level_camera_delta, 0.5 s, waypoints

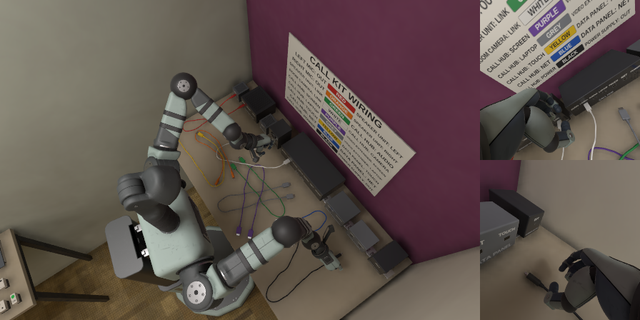R 261 1358 168, 27 95 17, 51 1 -86, 14, tips 14 21 90, 15 58 91, 6 37 62, -8 34 55. L 5 1206 590, 15 98 -15, -73 1 -68, 10, tips 14 -23 91, 15 -55 92, 6 -37 62, -9 -34 55. Base. Camera 1411, -8 91 42, 100 9 0

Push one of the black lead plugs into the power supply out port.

R512518507500501500501t500500500m500500500r500500500 L500500500500500500501t500500500i500500500m500500499r500500500 B500500500
